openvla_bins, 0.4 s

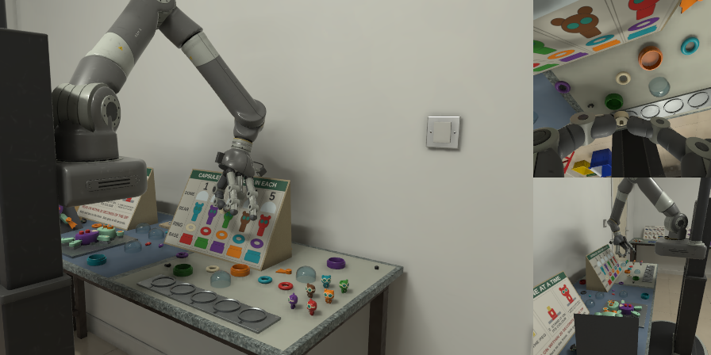R -121 91 1215, -26 96 -9, 53 7 -85, 11, tips 0 -19 158, 30 115 164, 0 16 160, -30 115 164. Base. Camera 441, 1 -99 -15

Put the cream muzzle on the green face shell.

85 123 160 129 35 114 12 128 128 128 128 128 128 128 128 128 128 128 128 128 128 128
